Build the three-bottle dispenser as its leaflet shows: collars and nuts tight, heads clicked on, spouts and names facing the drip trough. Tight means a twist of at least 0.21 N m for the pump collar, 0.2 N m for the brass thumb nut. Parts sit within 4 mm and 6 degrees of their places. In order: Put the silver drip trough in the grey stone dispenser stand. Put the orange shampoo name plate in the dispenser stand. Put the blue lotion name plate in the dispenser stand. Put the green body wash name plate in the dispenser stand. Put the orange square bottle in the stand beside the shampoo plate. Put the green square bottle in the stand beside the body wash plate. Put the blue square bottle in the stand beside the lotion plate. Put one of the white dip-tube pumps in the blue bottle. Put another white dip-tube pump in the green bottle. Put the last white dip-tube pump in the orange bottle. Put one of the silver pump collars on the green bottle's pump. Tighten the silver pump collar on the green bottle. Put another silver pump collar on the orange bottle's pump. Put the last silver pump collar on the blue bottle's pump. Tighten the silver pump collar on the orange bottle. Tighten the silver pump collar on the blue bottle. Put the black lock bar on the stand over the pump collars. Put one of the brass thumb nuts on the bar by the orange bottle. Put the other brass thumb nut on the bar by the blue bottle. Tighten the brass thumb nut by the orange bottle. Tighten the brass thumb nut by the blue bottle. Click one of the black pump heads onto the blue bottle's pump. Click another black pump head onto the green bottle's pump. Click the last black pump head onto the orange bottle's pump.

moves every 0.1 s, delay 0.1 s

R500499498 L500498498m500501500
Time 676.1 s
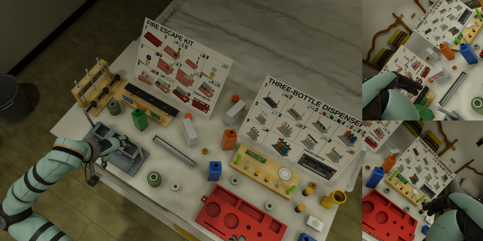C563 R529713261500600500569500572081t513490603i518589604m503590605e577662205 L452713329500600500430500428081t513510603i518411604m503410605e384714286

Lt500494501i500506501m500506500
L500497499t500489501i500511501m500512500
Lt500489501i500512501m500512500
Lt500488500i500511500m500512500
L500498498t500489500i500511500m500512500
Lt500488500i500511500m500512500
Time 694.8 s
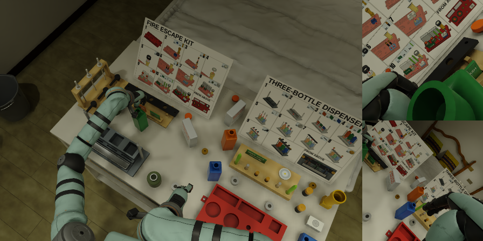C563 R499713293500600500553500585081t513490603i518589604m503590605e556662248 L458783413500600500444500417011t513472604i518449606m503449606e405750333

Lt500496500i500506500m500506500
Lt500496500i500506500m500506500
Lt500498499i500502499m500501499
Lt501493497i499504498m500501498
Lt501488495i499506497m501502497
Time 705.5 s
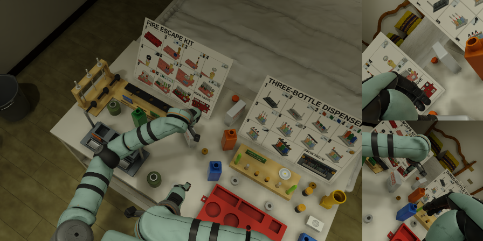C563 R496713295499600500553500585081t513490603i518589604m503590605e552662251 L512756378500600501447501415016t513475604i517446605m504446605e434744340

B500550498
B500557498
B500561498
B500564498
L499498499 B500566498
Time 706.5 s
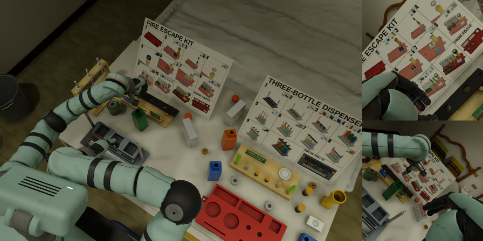C563 R441713330500600500555500584081t513490603i518589604m503590605e498662284 L459756413500600500446501416016t513475604i517446605m504446605e382744375

B500539498
B500529499
B500519500
B500509500
hold
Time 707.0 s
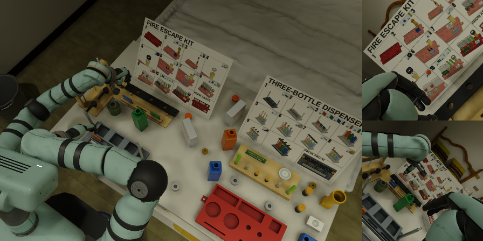C563 R425713341500600500555500584081t513490603i518589604m503590605e483662294 L444756423500600500446501416016t513475604i517446605m504446605e367744386

hold
hold
hold
hold
R499499499500500501500
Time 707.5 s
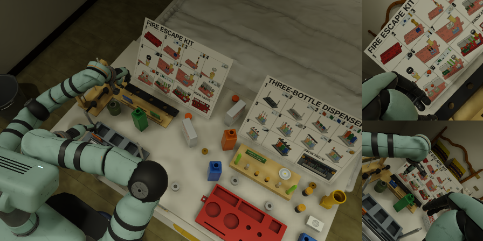C563 R425713340500600500555500584081t513490603i518589604m503590605e482662294 L444756423500600501446501416016t513475604i517446605m504446605e366744386

R500501497498500503500
R498503494496500506500e507505501
R495505493494500510500e509507501
R492507491492500513500e513511502
R490508489490500517500e517514502
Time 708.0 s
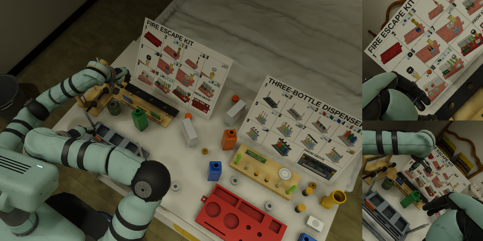C563 R423715338488599492554513583081t513490603i518589604m503590605e485665295 L444756423500600501446501416016t513475604i517446605m504446605e366744386

R487507486487501522500e520517501
R484503483485503527500e522520501
R481498482483504531500e524523500
R480491482481506534500e527525497
R480483483479509538500e527529496
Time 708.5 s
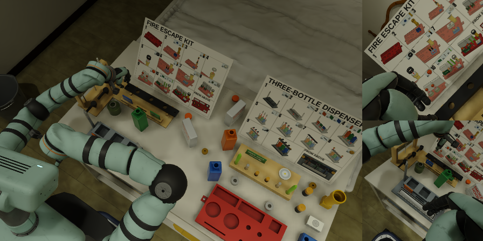C563 R414717331449581472543553573081t513490603i518589604m503590605e494673295 L444756423500600501446501416016t513475604i517446605m504446605e366744386

R482472486476513541500e528533495
R487462492473516544500e529534491
R495453500470518546500e528535488
R506447510467521548500e526536486
R521445522464525548500e526539482
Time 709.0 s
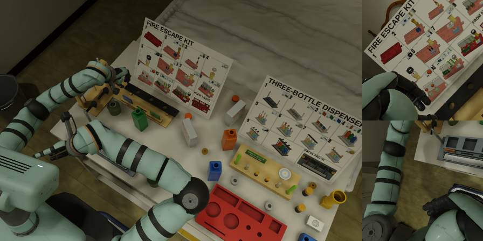C563 R404698326404504472495595531081t513490603i518589604m503590605e508688291 L444756423500600501446501416016t513475604i517446605m504446605e366744386

R538449534460526548500e524540480
R554459543457527548500e522539476
R568474550455528547500e519538474
R579491551453528546500e516535472
R585512547452527545500e514531469
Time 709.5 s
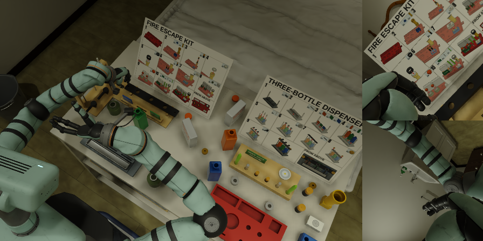C563 R434671351450433555415552487081t513490603i518589604m503590605e522710275 L444756423500600501446501416016t513475604i517446605m504446605e366744386

R588529539452527544500
R586542527452525541500
R581550514454523540500e506514466
R573553501457523538500e504510468
R563552488459521535500e502505469
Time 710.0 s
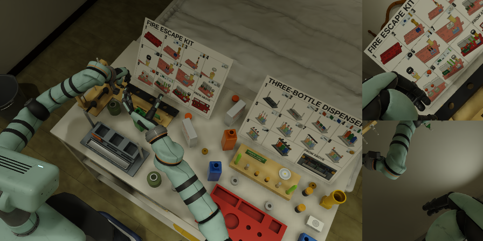C563 R483694368523501597406474522081t513490603i518589604m503590605e526719256 L444756423500600501446501416016t513475604i517446605m504446605e366744386

R552547479462518533500e501500470
R540541472466517531500e499496475 L499498499
R530535467469515529500e498494476
R520528465472513526500e497491480
R512523465474511523500e497492484
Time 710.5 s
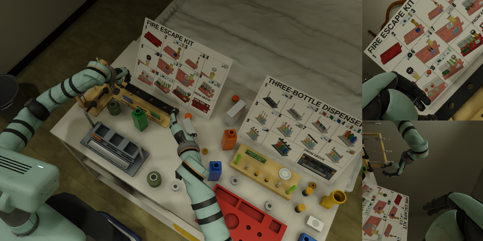C563 R506719356528568568439458567081t513490603i518589604m503590605e526717242 L444756423500600501446501416016t513475604i517446605m504446605e366744386

R507518467477509521500e497493487
R503512470481507518500e497494488
R500508474484506515500e498497491
R499504478486504512500e499498494
R498502482489503510500
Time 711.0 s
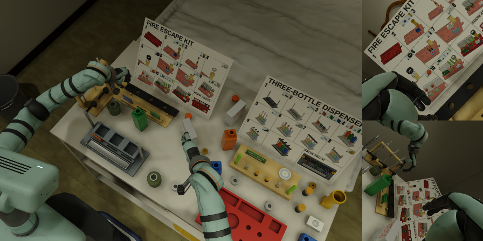C563 R509730336502596529468473591081t513490603i518589604m503590605e524712232 L444756423500600501446501416016t513475604i517446605m504446605e366745387

R497500487493502507500
R498500492496501504500
hold
R499498499499500500500
hold
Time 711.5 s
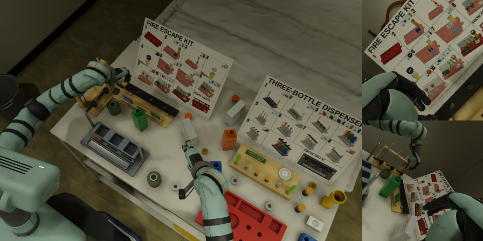C563 R508731331494598520472479594081t513490603i518589604m503590605e523710230 L444756423500600501446501416016t513475604i517446605m504446605e366745387

hold
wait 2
R498498499
R497497498
hold
hold
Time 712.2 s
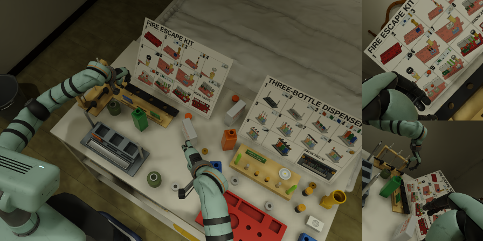C563 R508731331494598520472479594081t513490603i518589604m503590605e523710230 L444756423500600501446501416016t513475604i517446605m504446605e366745387

hold
L498509499t500505500i500496500m500496500
L496520499
L495528500
L495532500
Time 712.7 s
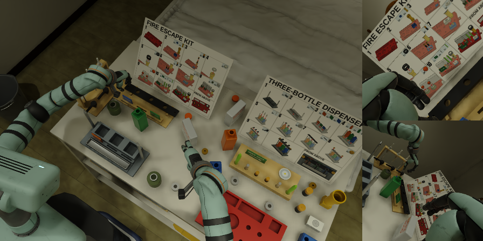C563 R508731331494598520472479594081t513490603i518589604m503590605e523710230 L443764423500600501446501416024t513479604i517443605m504443605e364749385

L496528499499500500500
L497521499
L498511499
hold
hold
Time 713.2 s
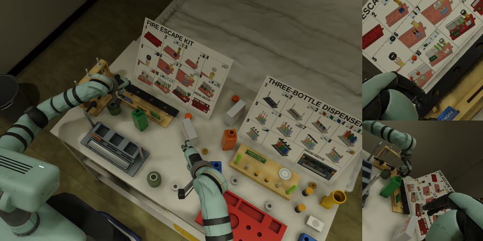C563 R508731331494598520472479594081t513490603i518589604m503590605e523710230 L442774423500600500446500416025t512479604i517442605m504442605e362754383

hold
hold
hold
L497498500
L497498501
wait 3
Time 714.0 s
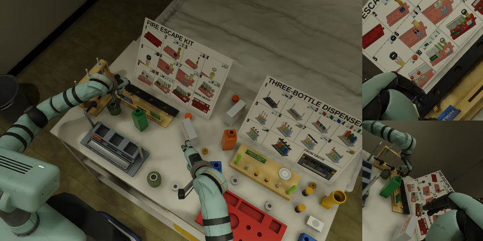C563 R508731331494598520472479594081t513490603i518589604m503590605e523710230 L442774423500600500446500416025t512479604i517442605m504442605e361754383

Le495487505
L499498499e489473511
Le488466513
Le490465512
Le493465510
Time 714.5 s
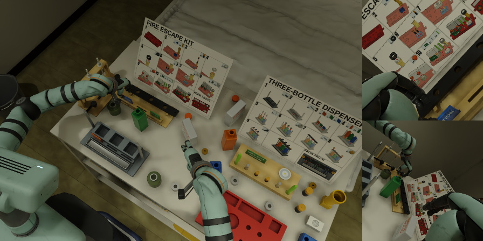C563 R508731331494598520472479594081t513490603i518589604m503590605e523710230 L442774423500600500446500416025t513479604i517442605m504442605e356740389

Le496466508
Le498466506
Le500471503
hold
L498498499
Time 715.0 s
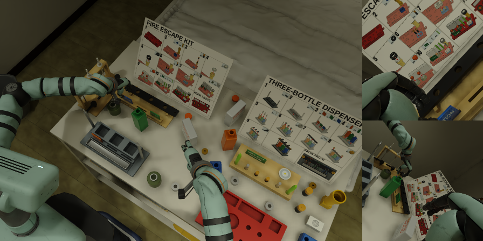C563 R508731331494598520472479594081t513490603i518589604m503590605e523710230 L442774423500600500446500416025t513479604i517442605m504442605e355725391

hold
hold
L499500500t500499500i500501500
L500505500t500495500i500505500m500505500
L500511500
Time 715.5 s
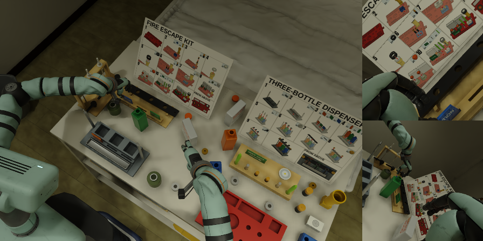C563 R508731331494598520472479594081t513490603i518589604m503590605e523710230 L442776424500600500446500416023t513478604i517443605m504443605e355726391

L499514500t500495500i500505500m500505500
L499515500501501500500t500496500i500505500m500505500
L499511500t500496500i500505500m500505500
L499507500t500496500i500506500m500505500
L499503499t500496500i500506500m500505500
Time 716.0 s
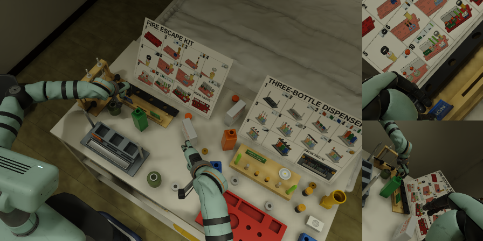C563 R508731331494598520472479594081t513490603i518589604m503590605e523710230 L442782424500600500445500416010t513472604i517450606m504450605e355729391

L499500499t500496500i500506500m500505500
Lt500496500i500505500m500505500
Lm500505500
Lt500496498i500504498m500501499
Lt501491497i500506497m500501498
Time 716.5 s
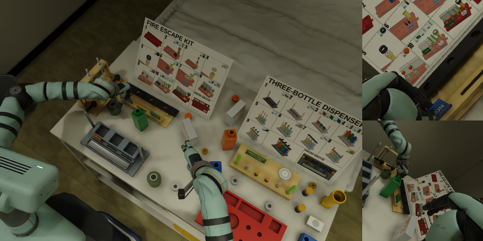C563 R508731331494598520472479594081t513490603i518589604m503590605e523710230 L442783424500600500445500416001t513470605i518456606m504456606e356730391

Lt501487495i499507496m500502497
Lt501488496i499507497m500502498
L499496499i499508497m500503499
L498487499
L498475498
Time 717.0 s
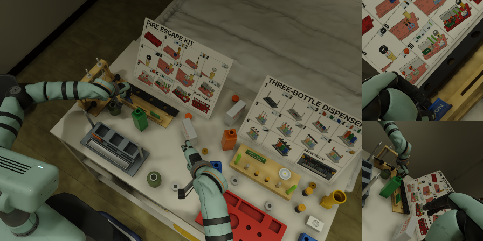C563 R508731331494598520472479594081t513490603i518589604m503590605e523710230 L442782424500600500445500416000t513468604i517456605m503455605e356730391

L499461495e499479502
L500451488500500499500e499473502
L501450474500500499500
L501454460501500499500
L502466449
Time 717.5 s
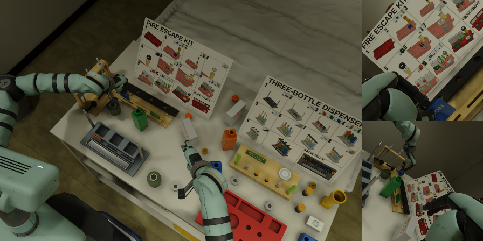C563 R508731331494598520472479594081t513490603i518589604m503590605e523710230 L442760415501600501445502417000t513468604i517456605m503455605e354718392

L503479441501500500500
L503491437501501500500
L504502436
L504510437500500500500
L503517438500500499500
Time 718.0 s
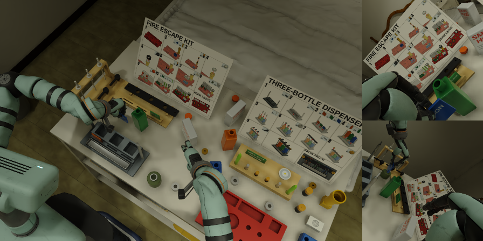C563 R508731331494598520472479594081t513490603i518589604m503590605e523710230 L445755380503600504445505417000t513468604i517456605m503455605e363709391

L503524442
L502528449501501500500
L501529463
L500525479
L499515490500500499500
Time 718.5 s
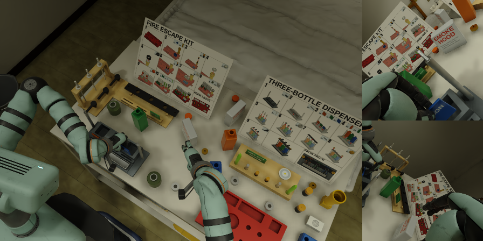C563 R508731331494598520472479594081t513490603i518589604m503590605e523710230 L446770356503600506444507417000t513468604i517456605m503455605e380713387

hold
hold
hold
hold
L497498500500497500500
L496499500501494500500
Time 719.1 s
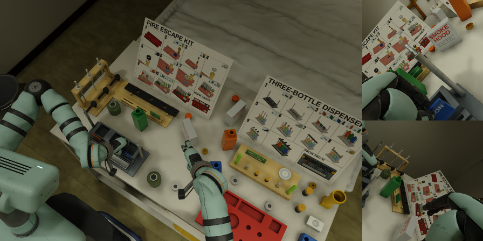C563 R508731331494598520472479594081t513490603i518589604m503590605e523710230 L446771356504600506444508418000t513468604i517456605m503455605e381714386

L497501500
L498503499
L498504499
L499504500
L499504500
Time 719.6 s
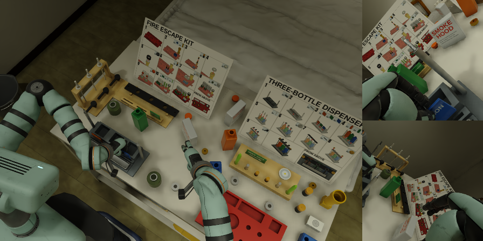C563 R508731331494598520472479594081t513490603i518589604m503590605e523710230 L445773356504600507448508415000t513468604i517456605m503455605e382714386

L498504499
L498504499
L499504500
L499504500
L499504500
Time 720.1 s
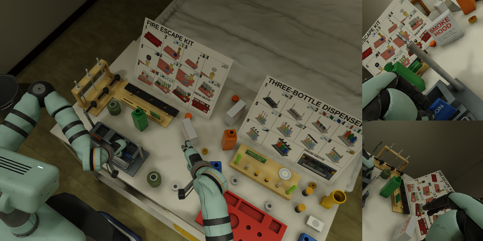C563 R508731331494598520472479594081t513490603i518589604m503590605e523710230 L445776356504600507448508415000t513468604i517456605m503455605e382716386

L499503499
L498503499
L498504500
L499504500
L499504499
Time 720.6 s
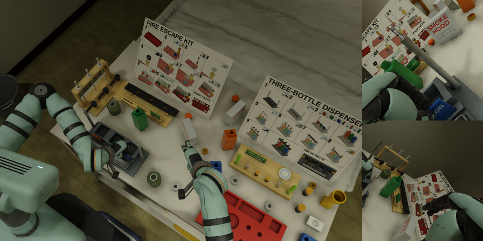C563 R508731331494598520472479594081t513490603i518589604m503590605e523710230 L445779356504600507448508415000t513468604i517456605m503455605e383718386

L499504499
L499504499
L498504499
hold
L499498500
